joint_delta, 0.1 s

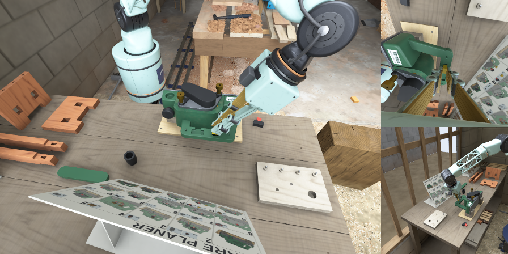R joints 43 48 72 -20 83 143, 549 -644 140, -50 0 -87, 0 -100 0, 13. Torso joints 18. Camera 535 -1018 582, -13 62 -77, 99 16 -4

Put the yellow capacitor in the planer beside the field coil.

R500503503500494502487
